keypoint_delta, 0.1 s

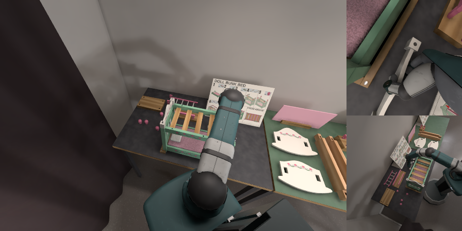R 352 884 603, 50 79 -35, -72 61 33, 0, tips 41 28 105, 20 34 103, 6 35 100. Base. Camera 895, 0 77 64, 100 0 0

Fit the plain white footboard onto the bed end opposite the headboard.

R500495500503497499497503502t494500501i500499500m500500500 B500500500
